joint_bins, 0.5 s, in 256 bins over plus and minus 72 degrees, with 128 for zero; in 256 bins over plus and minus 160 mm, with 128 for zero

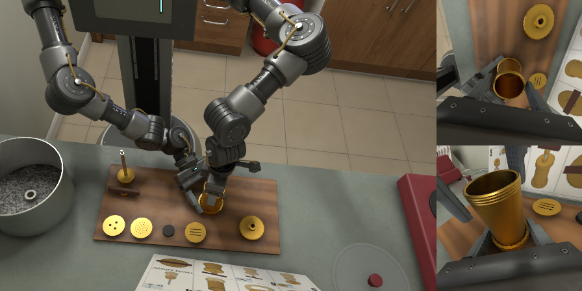R joints 68 -16 -123 67 5 -47 -75, 566 249 27, 71 56 -43, 61 -79 0, 73. L joints 105 26 -126 91 -60 13 -130, 568 251 111, 0 0 -100, 97 -25 0, 70. Torso joints 741. Base. Camera 1007 140 980, -55 12 -82, 2 99 13

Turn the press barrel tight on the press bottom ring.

128 128 128 128 128 128 128 147 121 132 143 125 115 123 224 162 128 128 128 128
